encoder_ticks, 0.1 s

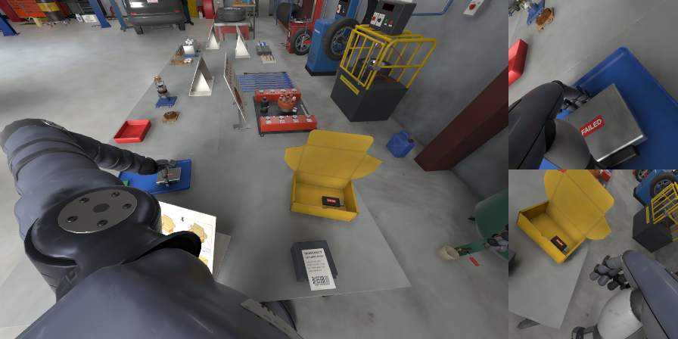R joints 75 85 -54 132 95 -70 13, 405 -272 1184, 0 0 -100, 82 58 0, 67, tips 15 6 124, 21 88 126, 4 88 125, -13 89 122, -28 90 109. L joints 67 90 -128 76 7 -12 122, 304 717 820, 0 0 -100, -68 -73 0, 96, tips 15 12 123, 21 -106 124, 4 -106 126, -13 -107 122, -28 -104 102. Torso joints 790. Base. Head 36 49. Camera 113 45 1498, 53 38 -76, 58 -81 0
2898,3015,1431,3548,3124,1251,2199,67,15,6,124,21,88,126,4,88,125,-13,89,122,-28,90,109,2815,3076,589,2914,2133,1909,3436,96,15,12,123,21,-106,124,4,-106,126,-13,-107,122,-28,-104,102,790,0,0,2048,2453,2606

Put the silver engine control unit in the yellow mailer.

2898,3016,1431,3547,3125,1252,2199,67,15,6,124,21,88,126,4,88,125,-13,89,122,-28,91,109,2815,3076,590,2915,2135,1908,3434,85,15,2,125,21,-97,126,4,-96,126,-13,-96,122,-27,-97,106,790,0,0,2048,2451,2606
